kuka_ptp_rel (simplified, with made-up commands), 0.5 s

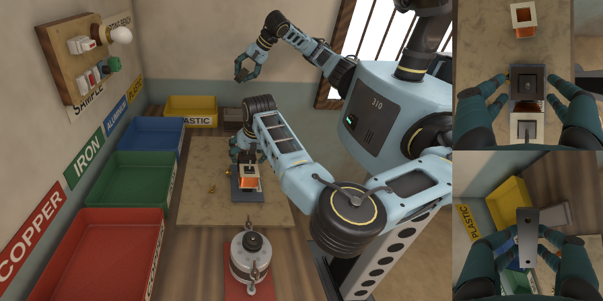R joints 112 94 -83 131 81 -99 -126, 406 -404 249, 45 -23 -86, -81 31 -50, 23, tips 19 -19 130, 19 20 131, -19 20 131, -19 -19 131. L joints 79 26 -78 105 -92 76 -104, 417 -48 110, -1 -41 -91, -100 3 0, 63, tips 19 38 131, 19 -41 131, -19 -41 131, -19 41 131. Torso joints 670. Base. Camera 535 562 564, -7 -81 -58, -100 5 4

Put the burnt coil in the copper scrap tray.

R: GRIP(8.3)
L: PTP_REL {A1 -1.19, A2 -1.19, A3 -1.30, A4 -1.16, A5 -1.66, A6 -1.45, A7 -0.10}
L: GRIP(45.5)
L: SET_thumb({thumb_x 0.0, thumb_y -7.3, thumb_z 0.0})
L: SET_index({index_x 0.0, index_y 6.4, index_z 0.0})
L: SET_middle({middle_x 0.0, middle_y 6.4, middle_z 0.0})
L: SET_ring({ring_x 0.0, ring_y -6.4, ring_z 0.0})
